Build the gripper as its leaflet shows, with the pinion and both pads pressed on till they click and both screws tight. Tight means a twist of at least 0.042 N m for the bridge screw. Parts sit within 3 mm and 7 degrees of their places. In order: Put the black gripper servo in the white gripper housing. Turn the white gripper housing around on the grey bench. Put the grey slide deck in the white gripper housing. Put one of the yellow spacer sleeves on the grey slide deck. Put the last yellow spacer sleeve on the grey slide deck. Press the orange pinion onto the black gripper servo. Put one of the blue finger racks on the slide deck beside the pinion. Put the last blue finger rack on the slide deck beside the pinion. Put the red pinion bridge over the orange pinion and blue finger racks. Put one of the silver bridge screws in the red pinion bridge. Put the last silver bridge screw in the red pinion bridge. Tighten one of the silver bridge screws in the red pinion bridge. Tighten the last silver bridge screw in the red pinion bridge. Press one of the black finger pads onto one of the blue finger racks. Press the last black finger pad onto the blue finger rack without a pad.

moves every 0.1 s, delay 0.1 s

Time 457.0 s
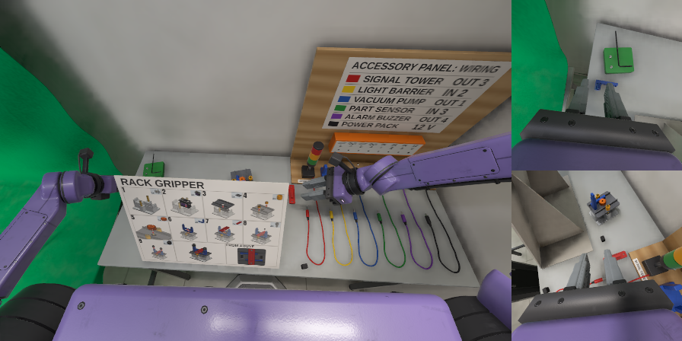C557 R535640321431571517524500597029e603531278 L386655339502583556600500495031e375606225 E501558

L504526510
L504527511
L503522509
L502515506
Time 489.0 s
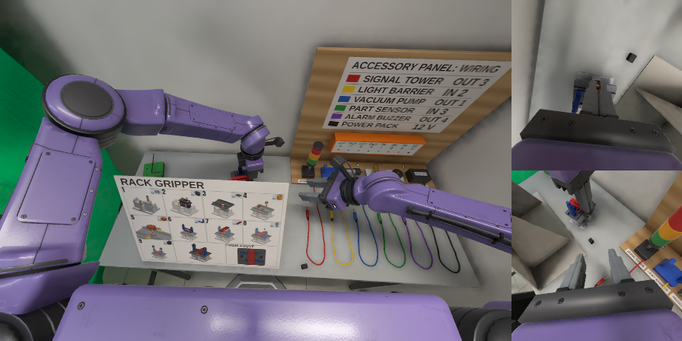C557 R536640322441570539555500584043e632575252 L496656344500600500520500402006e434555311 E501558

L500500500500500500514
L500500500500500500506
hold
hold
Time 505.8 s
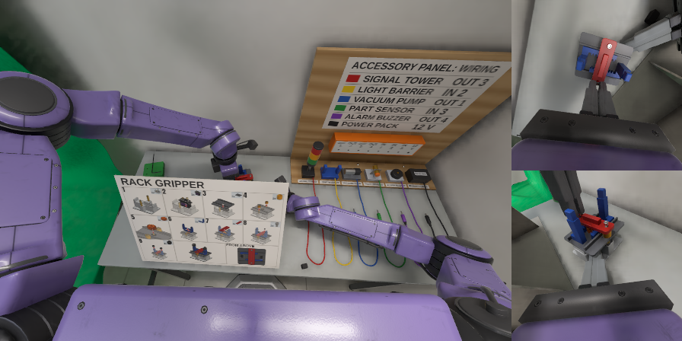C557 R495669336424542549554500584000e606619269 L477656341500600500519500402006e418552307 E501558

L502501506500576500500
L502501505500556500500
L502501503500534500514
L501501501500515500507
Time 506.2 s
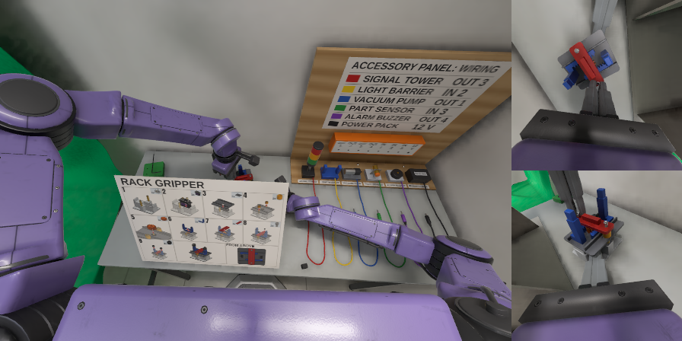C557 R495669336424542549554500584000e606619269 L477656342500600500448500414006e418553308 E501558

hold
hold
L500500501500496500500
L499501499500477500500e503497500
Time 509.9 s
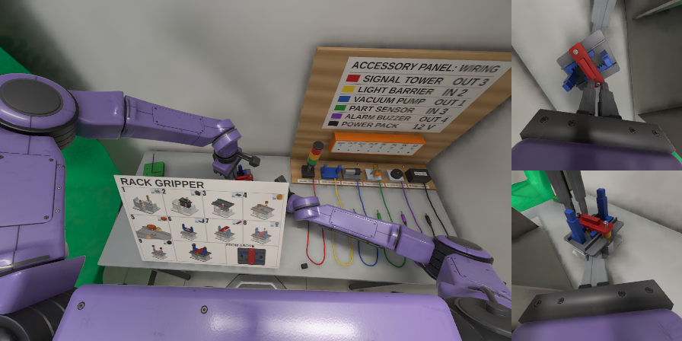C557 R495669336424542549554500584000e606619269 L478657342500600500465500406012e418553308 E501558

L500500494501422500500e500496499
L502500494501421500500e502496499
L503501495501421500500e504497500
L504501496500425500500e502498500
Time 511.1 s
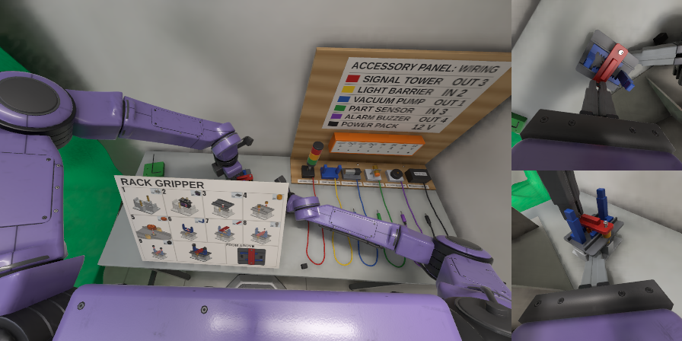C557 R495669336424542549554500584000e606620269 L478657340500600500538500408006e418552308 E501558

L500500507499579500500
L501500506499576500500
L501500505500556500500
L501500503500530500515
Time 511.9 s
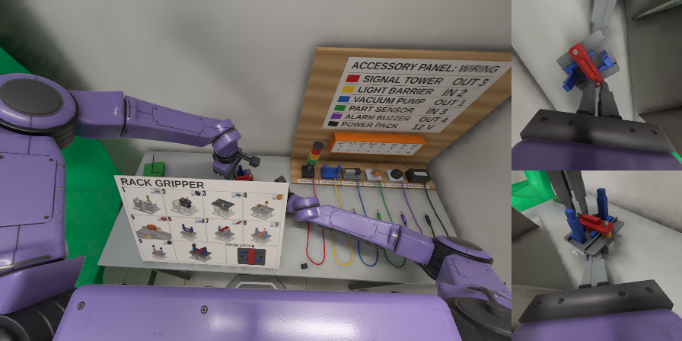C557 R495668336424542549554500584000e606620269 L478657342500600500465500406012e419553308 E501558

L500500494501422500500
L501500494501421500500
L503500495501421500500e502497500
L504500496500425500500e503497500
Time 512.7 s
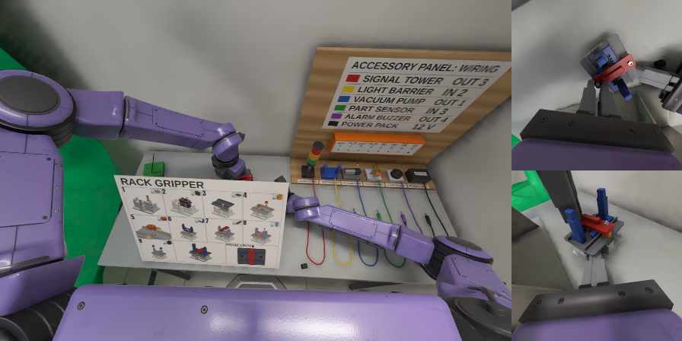C557 R495669336424542549554500584000e606620269 L478657339500600500584500446007e419552308 E501558

L496501504500563500500
L497501506499574500500
L498501506499578500500
L499501507499579500500
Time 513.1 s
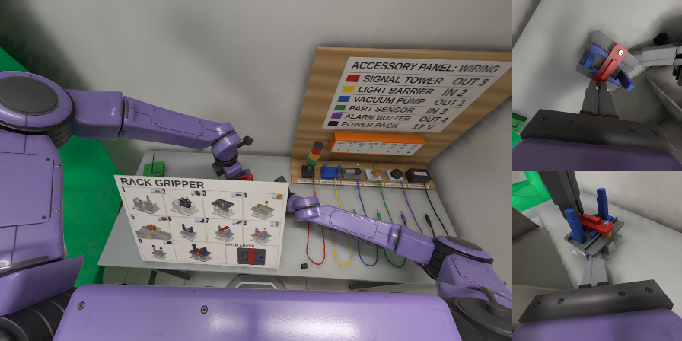C557 R495669336424542549554500584000e606620269 L478657340500600500548500412006e418552308 E501558

L500501507500579500500
L501501507500575500500
L501501505500556500500
L501501503500534500500
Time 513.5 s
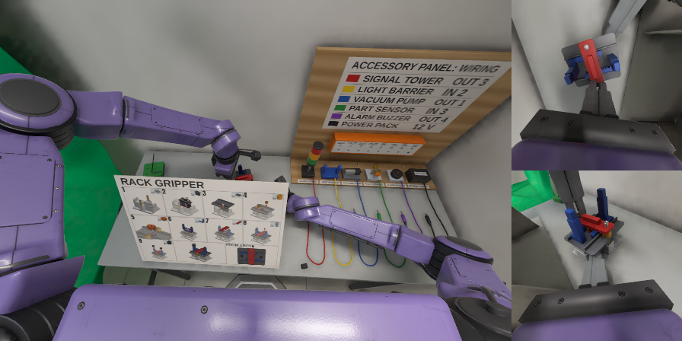C557 R495669336424542549554500584000e606620269 L477657342500600500468500405006e418553308 E501558

Le503497500
hold
hold
hold
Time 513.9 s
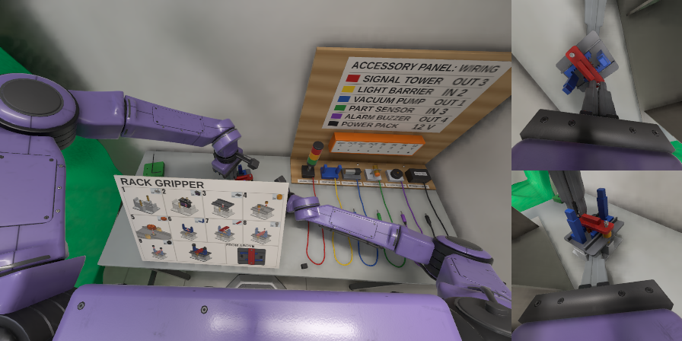C557 R495669336424542549554500584000e606620269 L478657342500600500442500419006e419553308 E501558

hold
L499500499500477500514
L498500497500453500506
L498500496500433500500
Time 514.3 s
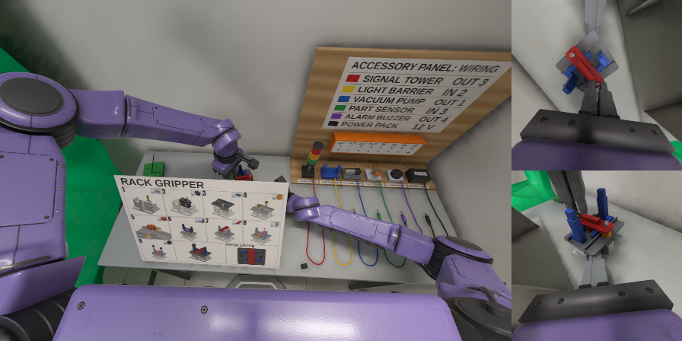C557 R495669336424542549554500584000e606620269 L478657342500600500444500417020e419553308 E501558

L499500495500425500500
L500500494500422500500
L502500494500421500500
L503500495501421500500e502498500
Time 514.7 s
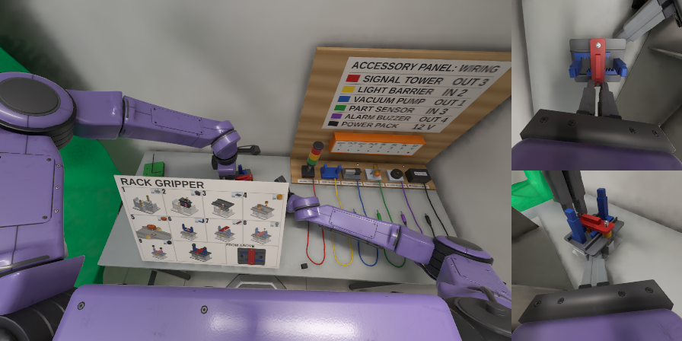C557 R495669336424542549554500584000e606620269 L477657341500600500514500401012e418552308 E501558

L504500496501424500500e504497500
L503500497500444500500e504497500
L501501499500470500488
L499501501500508500500
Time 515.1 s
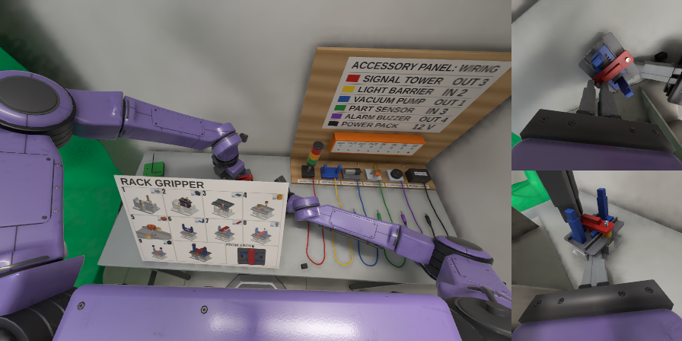C557 R495668336424542549554500584000e606620269 L478657339500600500580500440012e419552308 E501558

L497501503500541500500
L496501504500563500500
L497501505499574500500
L498501506500577500500
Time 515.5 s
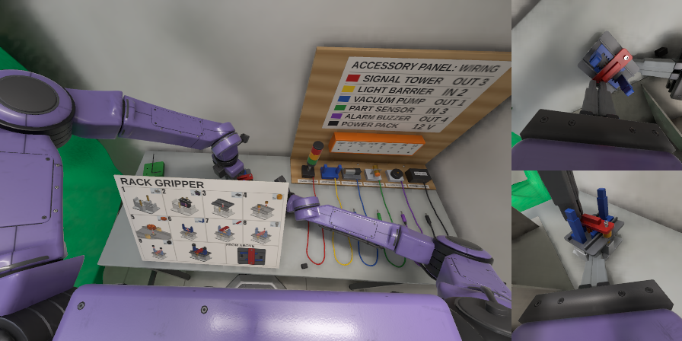C557 R495668336424542549554500584000e606619269 L478656339500600500564500423006e418552308 E501558

L499501507500579500500
L500501507500579500500
L501501507500576501500
L501501505500556501500
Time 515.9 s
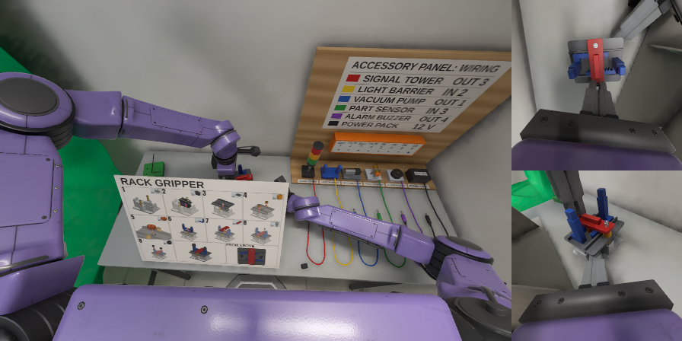C557 R495668336424542549554500584000e606619269 L477656341500600500477500403006e418553308 E501558

L501501503500530500515
L499501500500492500506e502497500
L498501498500459500500
L498500496500437500500
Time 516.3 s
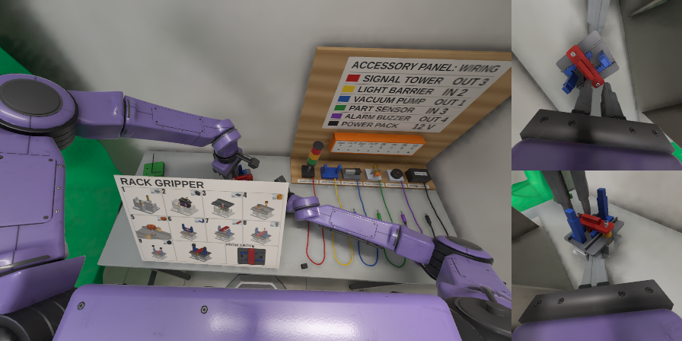C557 R495668336424542549554500584000e606619269 L478657342500600500451500413012e419553308 E501558

L500500494500426500500
L501500494500422500500
L502500494500421500500
L503500495500421500500
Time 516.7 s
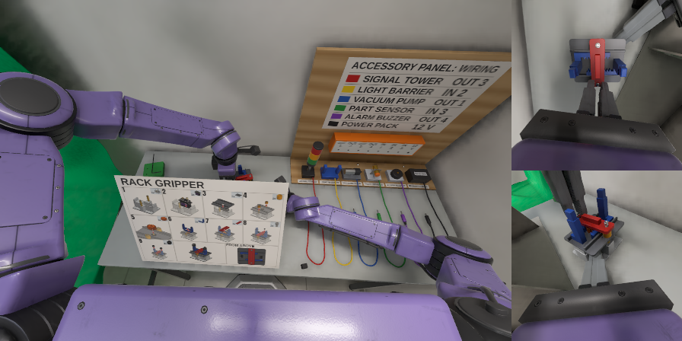C557 R495669336424542549554500584000e606620269 L477657340500600500514500401012e418552308 E501558

L503500496500424500500e503497500
L503500497500444500500
L502500499500470500489
L499500501500508500500
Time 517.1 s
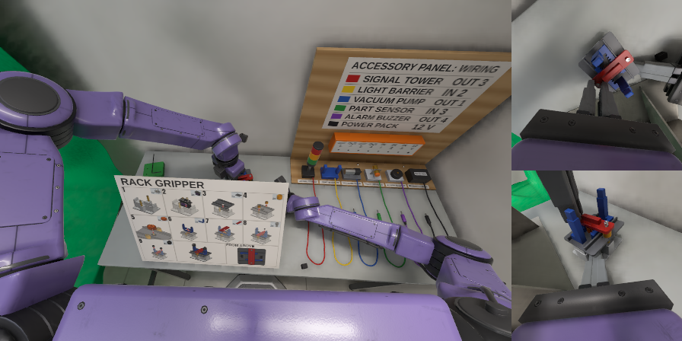C557 R495669336424542549554500584000e606620269 L478657339500600500583500444012e419552308 E501558

L497501503500541500500
L496501505500563500500
L497501505500574500500
L498500506500577500500
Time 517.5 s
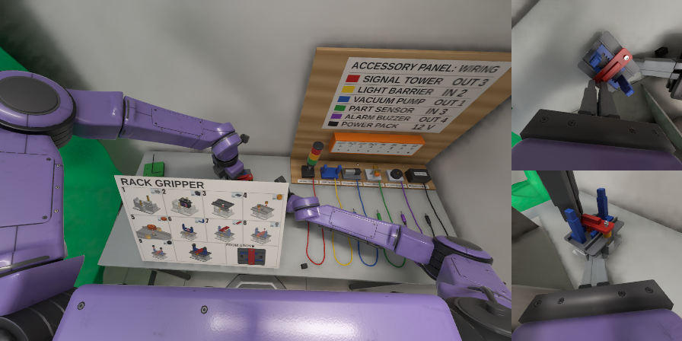C557 R495669336424542549554500584000e606620269 L478657339500600500564500423006e418552308 E501558

L499500507500579500500
L500500507500579500500
L501500506500576500500
L502500505500556500500
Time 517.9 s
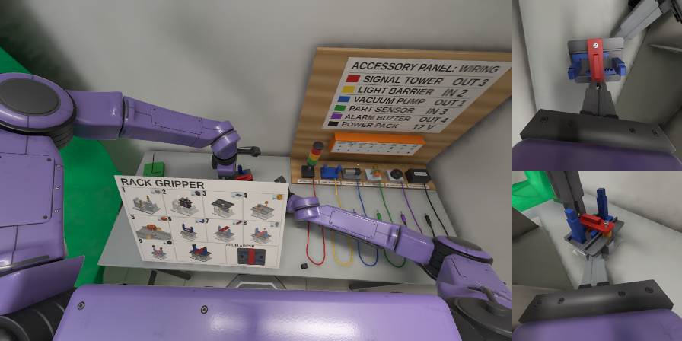C557 R495669336424542549554500584000e606620269 L477657341500600500487500401006e418553308 E501558

L501500503500530500515
L500500500500492500506e502498500
L499500497500459500500
L498500495500437500500
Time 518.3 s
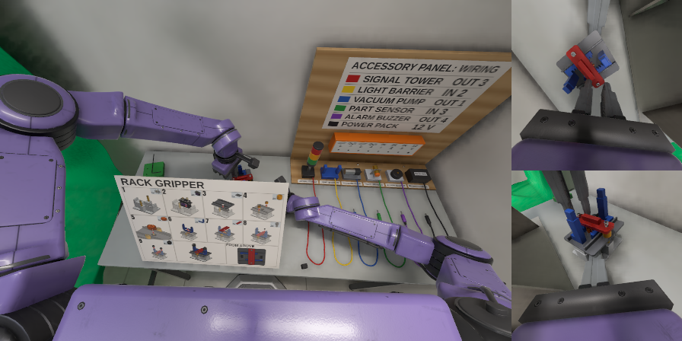C557 R495669336424542549554500584000e606620269 L478657342500600500447500415021e418553308 E501558

L499500494500426500500
L500500494500422500500
L502501495500421500500e501496499
L503501495500421500500
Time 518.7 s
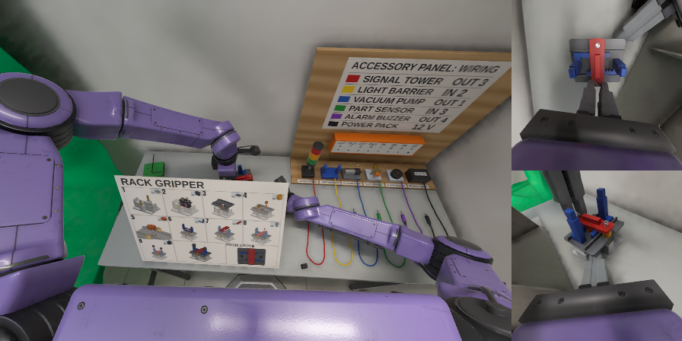C557 R495669336424542549554500584000e606620269 L477657340500600500524500403012e418552308 E501558

L504501496500425500500
R501504500 L503500497500444500500
L501500499500470500489
L499500501500508500500
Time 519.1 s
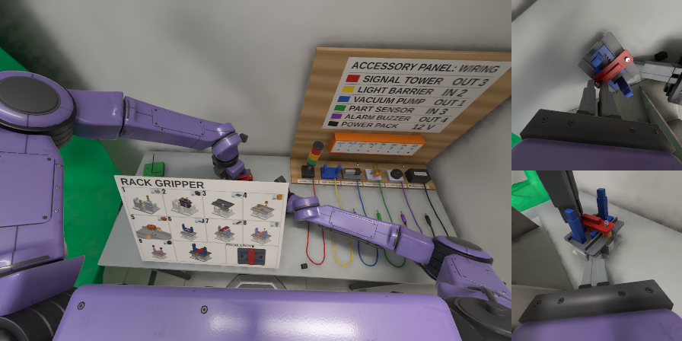C557 R495669336424542549554500584000e606620269 L478657339500600500580500440012e419552308 E501558

L498500503500540500500
L497500505500563500500
L497500506500574500500
L498500507500578500500
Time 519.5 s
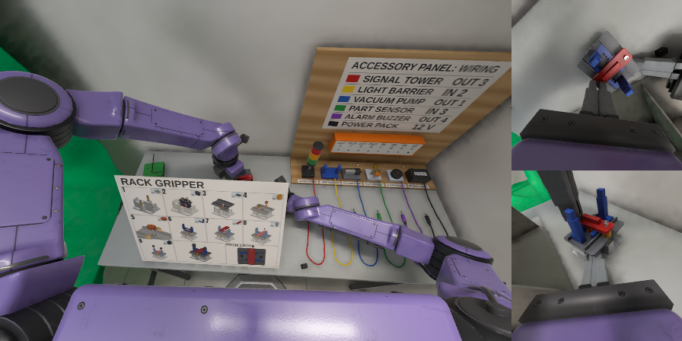C557 R495669336424542549554500584000e606620269 L478657339500600500556500417006e418552308 E501558

L499500507500579500500
L500500507500579500500
L501500506500575500500e504500501
L501500505500556500500
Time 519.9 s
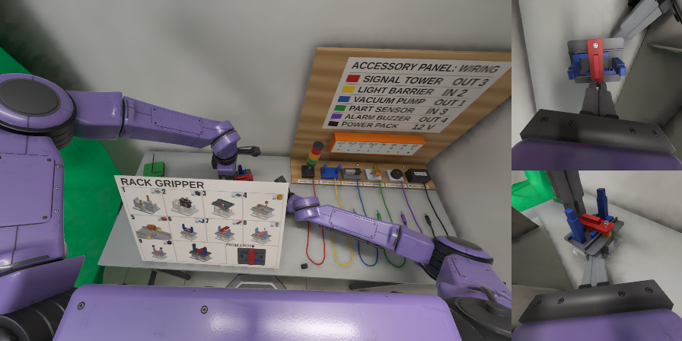C557 R495669336424542549554500584000e606620269 L477657341500600500487500401006e418553308 E501558

L501500503500534500500
hold
hold
hold
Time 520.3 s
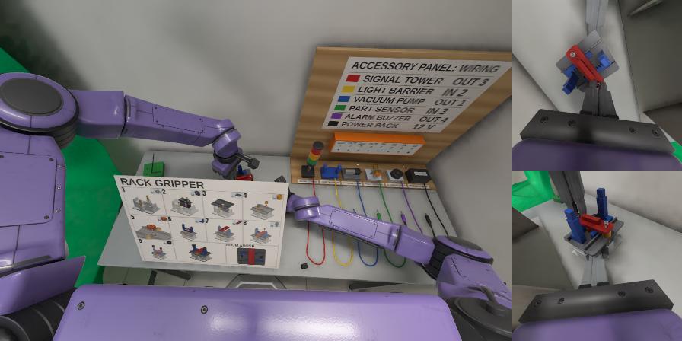C557 R495668336424542549554500584000e606619269 L478657342500600500442500419006e419553308 E501558

hold
L499500499500477500514
L498500497500453500506
L498500495500433500500
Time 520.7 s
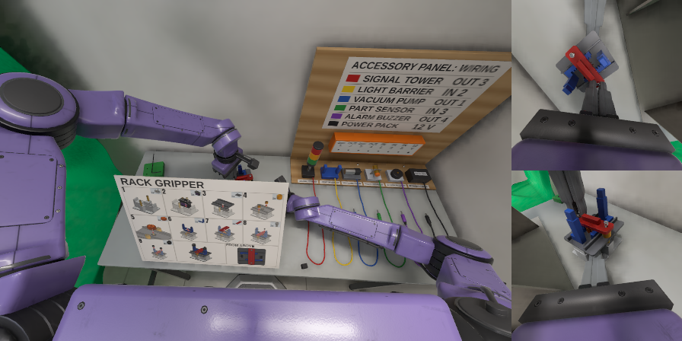C557 R495669336424542549554500584000e606619269 L478657342500600500449500414020e419553308 E501558

L499500494500425500500
L500500494500422500500
L502500494500421500500e502495499
L503500495500421500500e503496500
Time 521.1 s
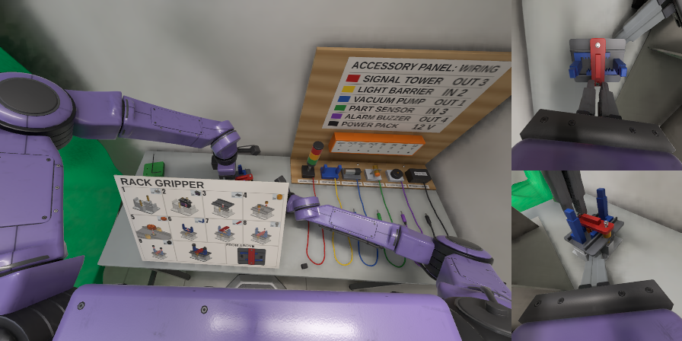C557 R495668336424542549554500584000e606619269 L477657340500600500514500401012e418552308 E501558

L504501496500424500500
L503501497500444500500
L502501499500470500488
L499500501500508500500
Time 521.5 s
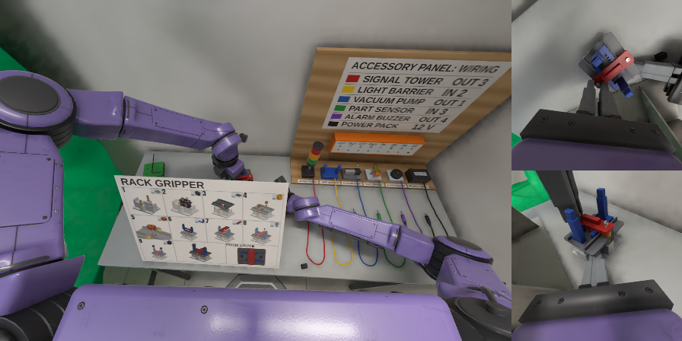C557 R495669336424542549554500584000e606620269 L478657339500600500583500444009e419552308 E501558

L497500503500541500500
L497500504500563500500
L497500506500574500500
L498500506500577500500
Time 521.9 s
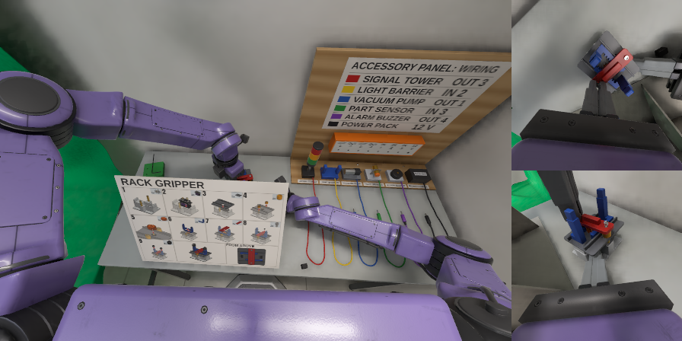C557 R495669336424542549554500584000e606620269 L478657339500600500556500417006e418552308 E501558

L499500507500579500500
L500500507500579500500
L501500507500576500500
L502500505500556500500
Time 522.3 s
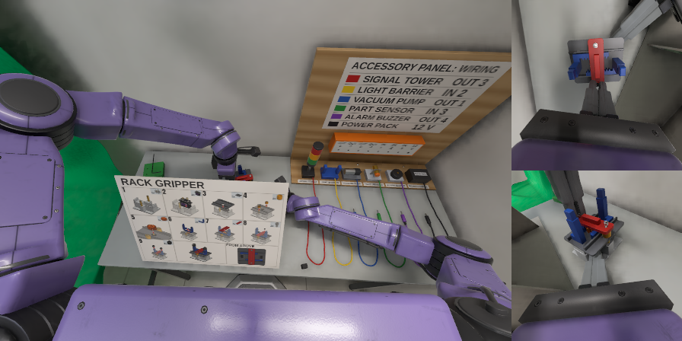C557 R495669336424542549554500584000e606620269 L477657341500600500487500401006e418553308 E501558

L501500503500530500514
L500500500500492500506e502496499
L499500497500460500500
L498500495500437500500
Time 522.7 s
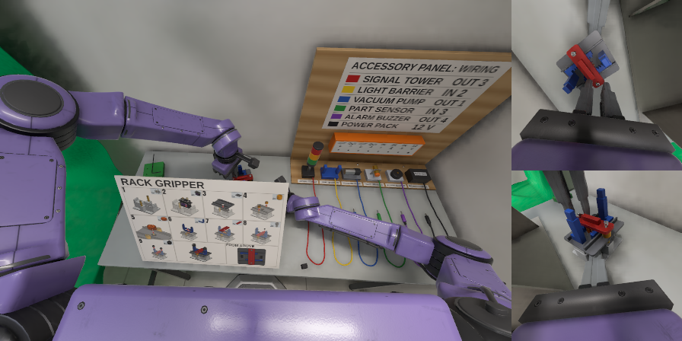C557 R495669336424542549554500584000e606620269 L478657342500600500447500415015e419553308 E501558

L499500494500426500500
L500500494500422500500
L501500494500421500500
L503500495500421500500
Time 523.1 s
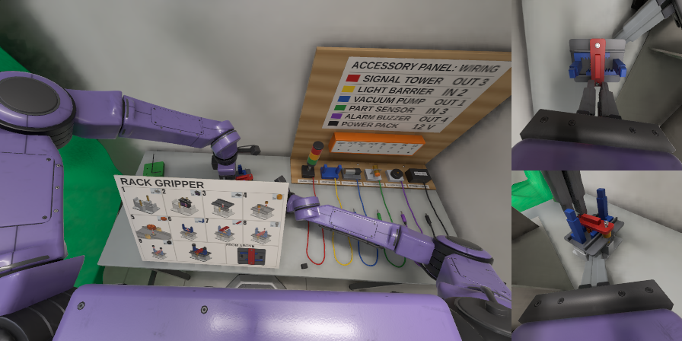C557 R495668336424542549554500584000e606619269 L477657340500600500514500401012e418552308 E501558

L504500496500424500500
L503501497500444500500
L502501499500470500489
L499501501500508500500e503497500
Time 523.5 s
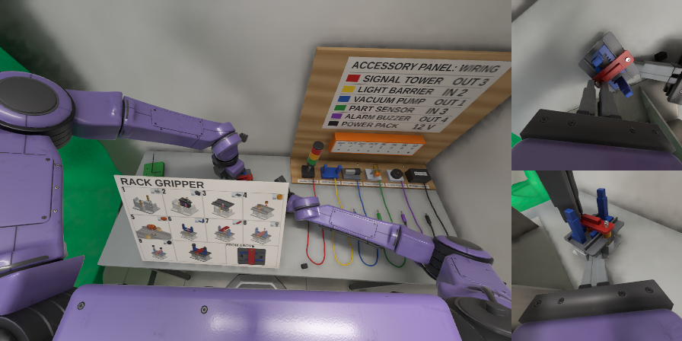C557 R495668336424542549554500584000e606619269 L478657339500600500580500440012e418552308 E501558

L498500503500541500500
L497500505500563500500
L497500506500574500500
L498500506500578500500
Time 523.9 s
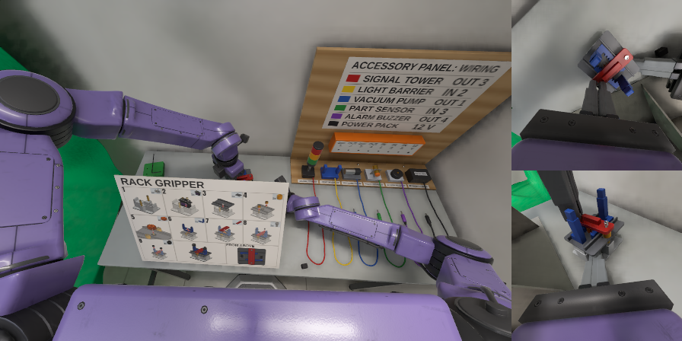C557 R495669336424542549554500584000e606619269 L478657340500600500556500417006e419552308 E501558

L499500507500579500500
L501500507500579500500
L502500506500575500500
L502500505500556500500
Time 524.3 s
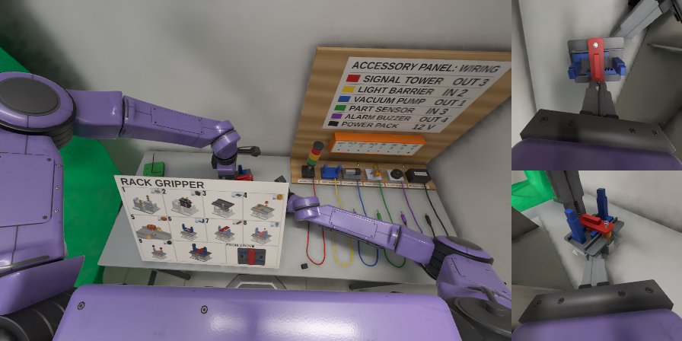C557 R495668336424542549554500584000e606619269 L477657341500600500477500403006e419553308 E501558

L501500503500530500515
L500500500500492500506
L499500497500459500500e500497499
L498501495500437500500
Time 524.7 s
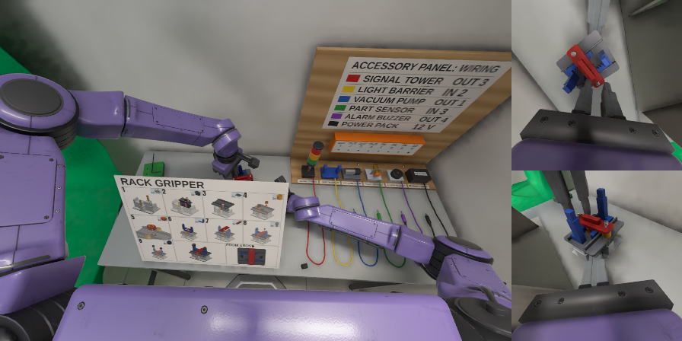C557 R495669336424542549554500584000e606619269 L478657342500600500447500415012e419553308 E501558

L499501494501426500500
L500500494501423500500
L501500494501421500500
L503500495500421500500e502497500
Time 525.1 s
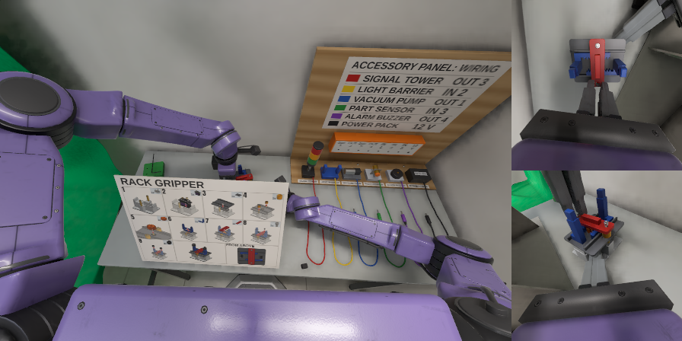C557 R495668336424542549554500584000e606619269 L477657340500600500514500401012e418552308 E501558

L504500496500424500500
L503500497500444500500
L502501499500470500488
L499501501500508500500
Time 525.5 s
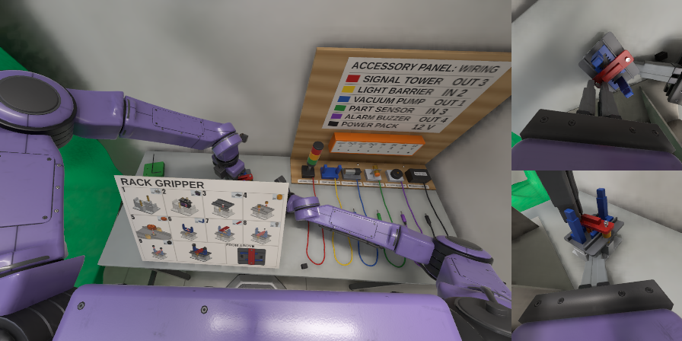C557 R495669336424542549554500584000e606620269 L478657339500600500580500440012e419552308 E501558

L497501503500540500500
L496501505500563500500
L497501506500574500500
L498501507500578500500
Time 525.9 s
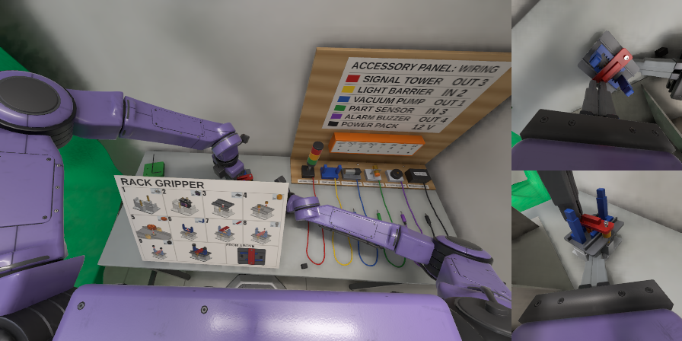C557 R495669336424542549554500584000e606620269 L478657340500600500556500417006e418552308 E501558

L499501507500579500500
L500501507500579500500
L501500507500575500500
L501500505500556500500
